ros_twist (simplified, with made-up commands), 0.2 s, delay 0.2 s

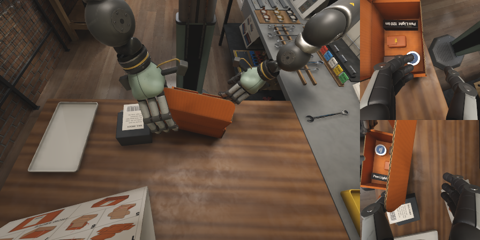R 653 -132 240, 14 35 -92, 99 -2 14, 92, tips 0 -56 145, 23 54 146, 0 54 147, -23 53 147. L 486 86 124, -19 -49 -85, -93 38 -1, 65, tips 0 62 146, 23 -21 147, 0 -21 147, -23 -21 147. Base. Camera 904 -104 612, -52 2 -86, 0 100 2

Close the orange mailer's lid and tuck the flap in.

right_twist: {linear: {x: 0.000, y: 0.000, z: 0.000}, angular: {x: 0.00, y: 0.00, z: 0.00}}
right_gripper: {position: 0.092}
right_thumb: {thumb_x: 0.000, thumb_y: 0.000, thumb_z: 0.000}
right_index: {index_x: 0.000, index_y: 0.000, index_z: 0.000}
right_middle: {middle_x: 0.000, middle_y: 0.000, middle_z: 0.000}
right_ring: {ring_x: 0.000, ring_y: 0.000, ring_z: 0.000}
left_twist: {linear: {x: -0.011, y: -0.025, z: -0.045}, angular: {x: 0.00, y: 0.00, z: 0.00}}
left_gripper: {position: 0.050}
left_thumb: {thumb_x: 0.000, thumb_y: -0.036, thumb_z: 0.002}
left_index: {index_x: 0.000, index_y: 0.000, index_z: 0.000}
left_middle: {middle_x: 0.000, middle_y: 0.000, middle_z: 0.000}
left_ring: {ring_x: 0.000, ring_y: 0.000, ring_z: 0.000}
cmd_vel: {linear: {x: 0.000, y: 0.000}, angular: {z: 0.00}}
